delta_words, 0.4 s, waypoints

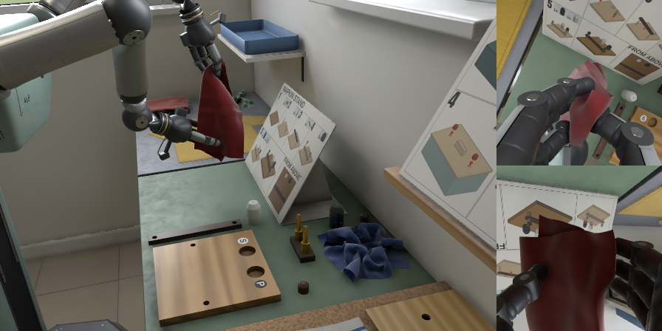R -143 486 1217, 70 50 51, -59 0 81, 62, tips 0 -41 145, 23 39 147, 0 39 147, -23 39 147. L -108 296 1234, 28 95 13, 58 -6 -81, 0, tips 0 5 145, 23 5 144, 0 -11 149, -23 4 144. Base. Camera 662, -2 43 90, 100 6 0

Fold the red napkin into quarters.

R left 5 near 4 tipaway 0t500500501i500500500m500500500r500500500 L right 0 tipaway 0 open 1t500491495i500500501m500514495r500500500 B500500500
